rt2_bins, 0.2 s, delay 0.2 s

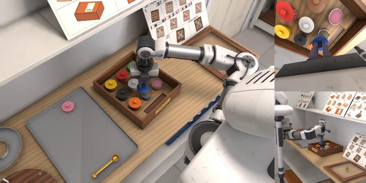R 616 -134 115, 0 1 -100, -71 -71 -1, 14. Base. Camera 206 351 967, 39 -42 -82, -73 -68 1

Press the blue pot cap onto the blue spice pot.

0 128 128 127 128 128 128 254 128 128 128
